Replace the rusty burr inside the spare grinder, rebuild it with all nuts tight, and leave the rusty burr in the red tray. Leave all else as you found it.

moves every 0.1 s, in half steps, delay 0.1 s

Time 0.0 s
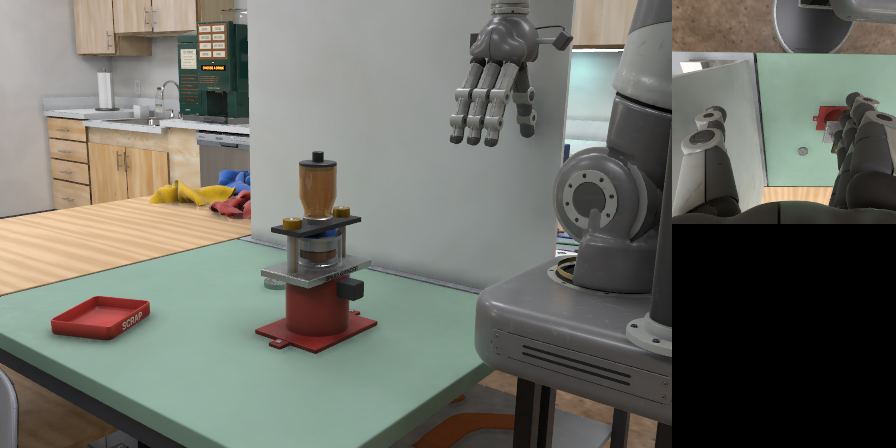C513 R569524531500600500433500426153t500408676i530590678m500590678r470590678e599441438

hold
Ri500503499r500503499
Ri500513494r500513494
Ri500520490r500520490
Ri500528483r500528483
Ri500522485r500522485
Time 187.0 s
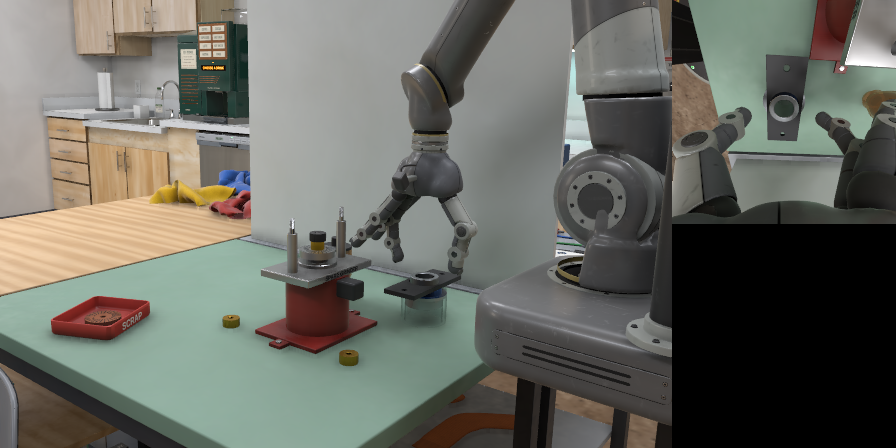C513 R539576527500600500423500564089t500443676i530623659m500555678r470624657e575441464

R502548499
R503556501
R500554500
R500546500t500501500i500502498
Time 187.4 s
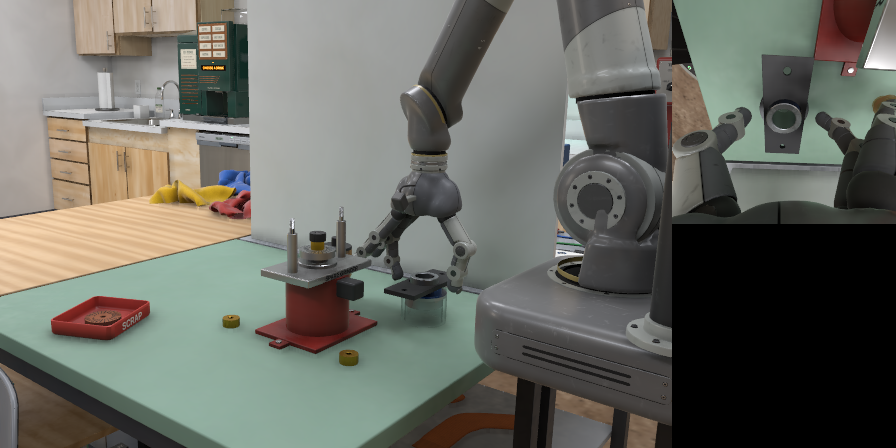C513 R539586528500600500423500564089t500443676i530623659m500555678r470624657e570443470

R500528500t500509500m500491500
R500510500t500512500m500489500
Rt500511500m500488500
Rt500502499m500496499
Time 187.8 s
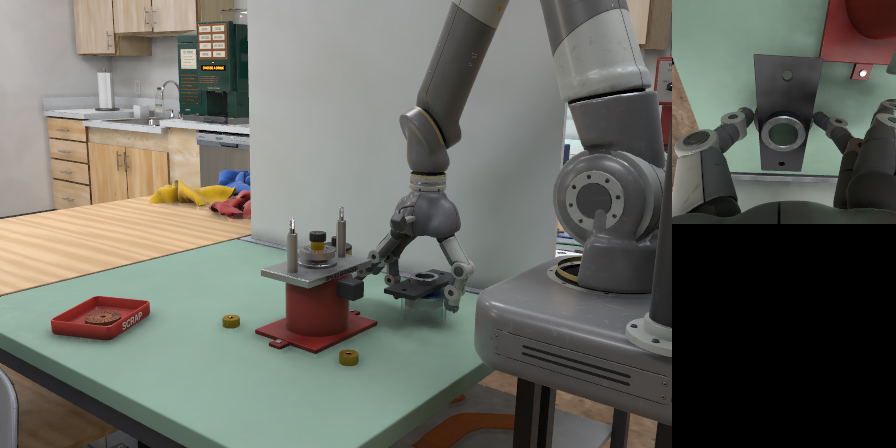C513 R539593528500600500423500564077t500448676i530622659m500549679r470624657e565444475

Rt500509498i500499500m500485497r500496504
Rt500519497i500496503m500471493r500493506
Rt500525495i500493505m500464490r500493506
Ri500494504r500492506
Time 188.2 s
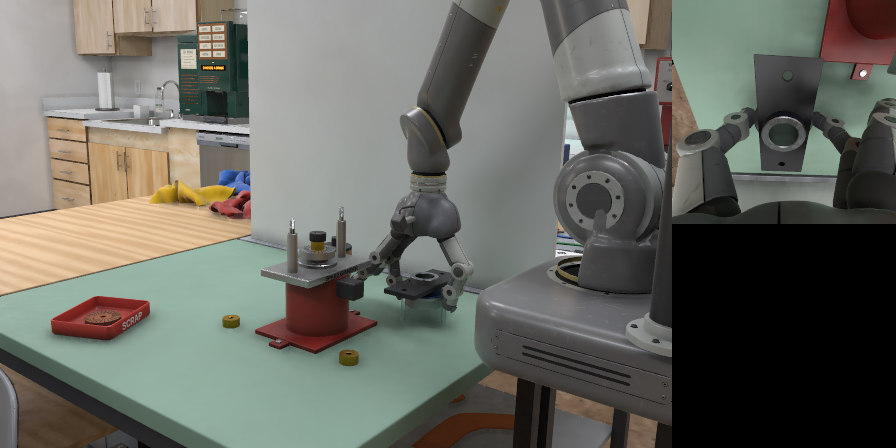C513 R539593528500600500423500564072t500451676i530618663m500546678r470622660e565444475

Rt500527495i500496503m500461490r500492506
Ri500499501r500492506
Rr500492505
Ri500501499m500461489r500492505
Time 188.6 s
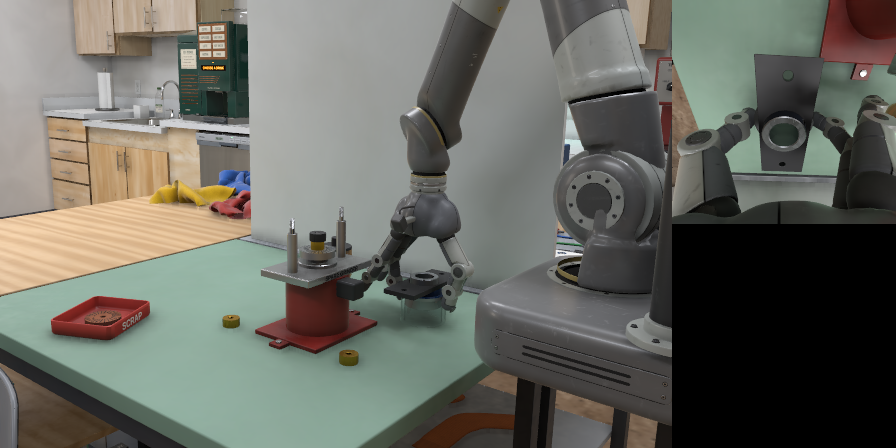C513 R539593528500600500423500564070t500452675i530608671m500545678r470612667e565444475

Rr500493504
Rr500492504
Ri500497502
Ri500495503r500494503
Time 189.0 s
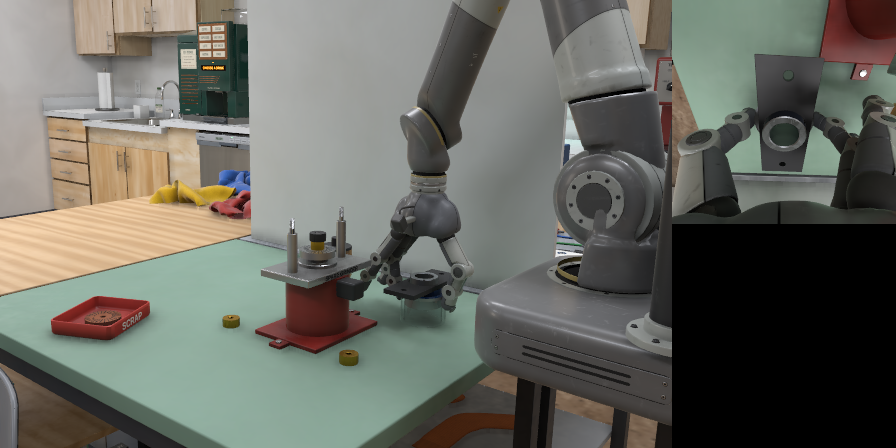C513 R539593528500600500423500564070t500452676i530608670m500546678r470603672e565444475

Rr500494503
hold
hold
R499468498i500498501
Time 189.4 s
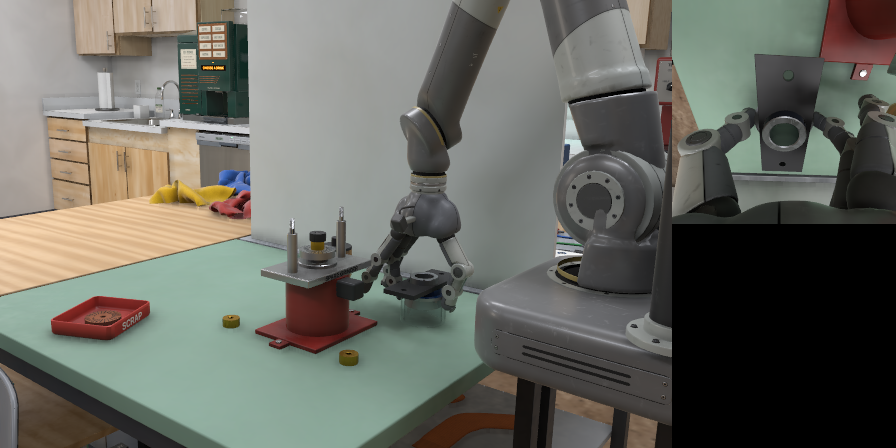C513 R539593528500600500423500564070t500452676i530603673m500546678r470596676e565444475

R497436499
R495408498
R487388498
R477380494i500498501
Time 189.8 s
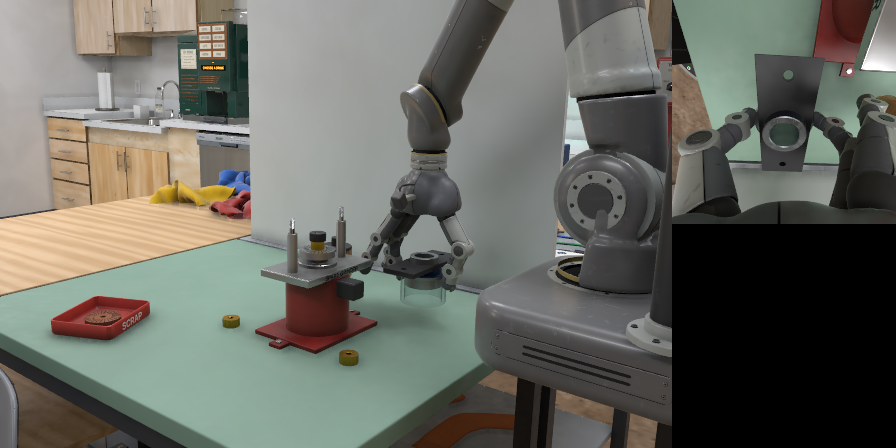C513 R539581527500600500423500564070t500452676i530602674m500546678r470595676e573441467

R468380492
R460386489
R453390489
R442394485
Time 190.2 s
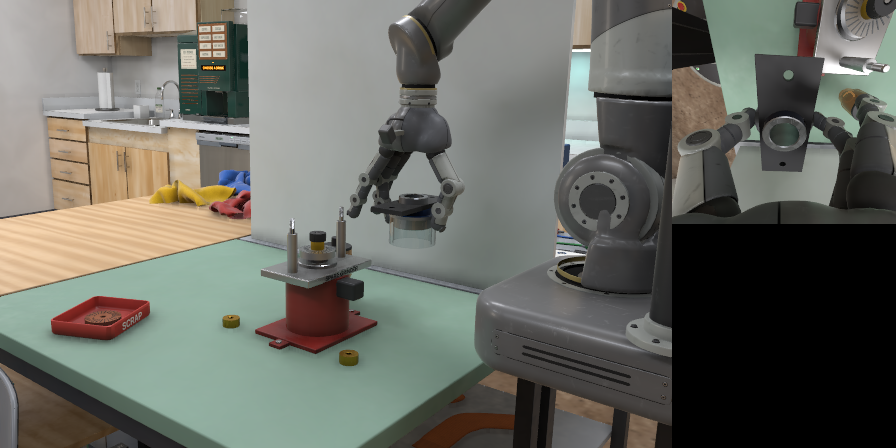C513 R532555526500600501423499564070t500452676i530600674m500546678r470595676e584440455

R432400484
R419412480
R411428477
R405460476
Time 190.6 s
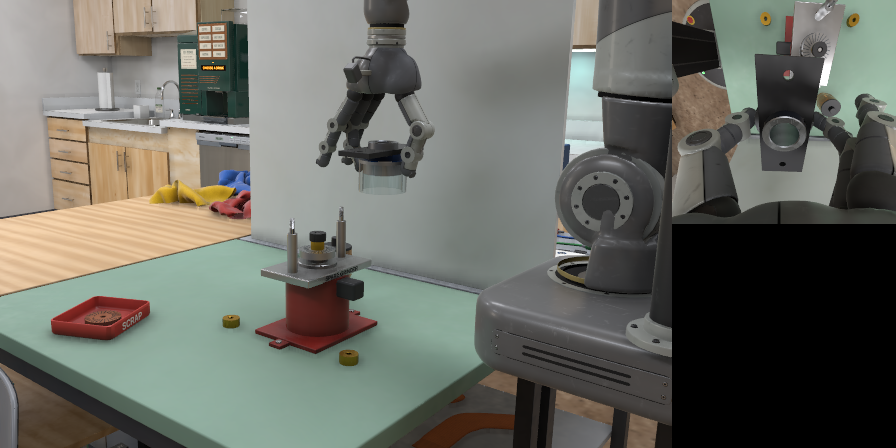C513 R518534522500600500423500564070t500452676i530600674m500546678r470595676e584440453

R405496476
R423542480
R445578486
R471592493
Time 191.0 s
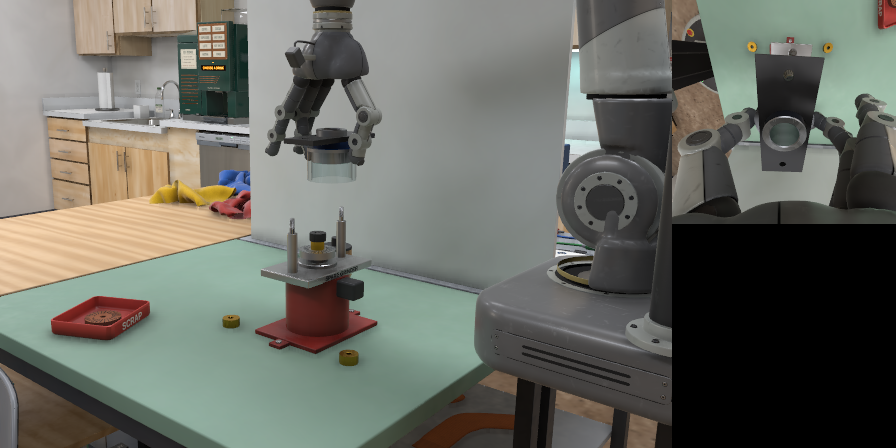C513 R498533517501600500423501564070t500452676i530600674m500546678r470595676e574440459

R489588497
R500572500
R503552501
R503526501
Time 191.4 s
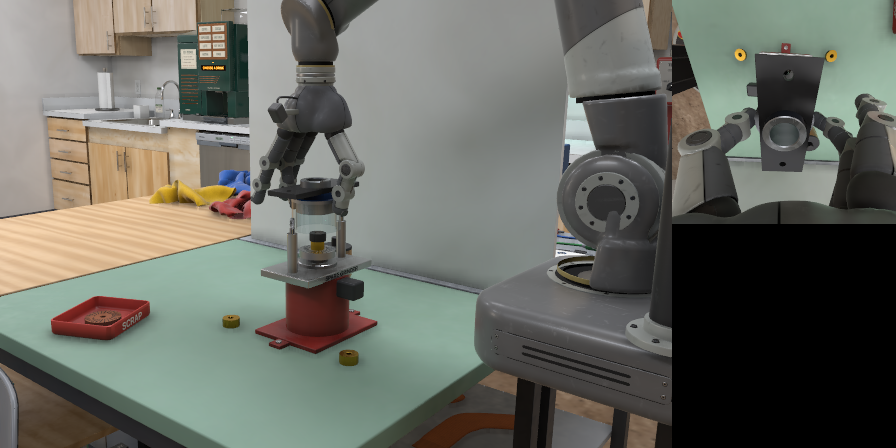C513 R494552516501600500423501564070t500452676i530600674m500546678r470595676e566442464

hold
hold
hold
hold
